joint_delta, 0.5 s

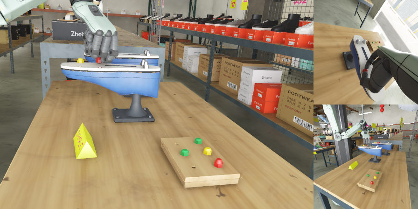R joints -92 2 118 -29 -109 62, 145 415 162, -13 -5 -99, 94 31 -14, 4, tips 23 39 128, 25 71 131, 8 54 76, -14 51 68. Torso joints 721. Base. Camera 932 64 297, -77 56 -29, 57 82 6

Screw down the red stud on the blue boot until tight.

R557459550618614216504t500497500i500503500m500500500r500499500 B500500500
